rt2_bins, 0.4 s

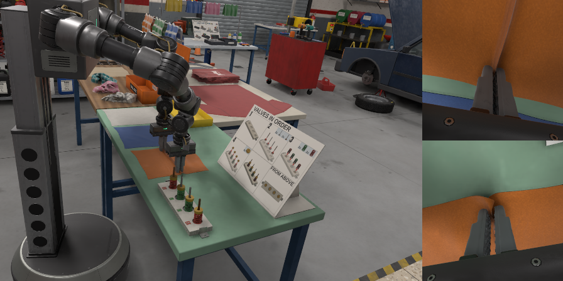R 487 -224 14, 0 0 -100, -94 -34 0, 7. L 423 -36 14, 1 0 -100, -94 -34 -1, 3. Base. Camera 360 -1426 697, 18 89 -41, 98 -15 11

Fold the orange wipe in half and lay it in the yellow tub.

0 129 128 132 128 128 128 238 128 128 132 128 128 128 251 128 128 128
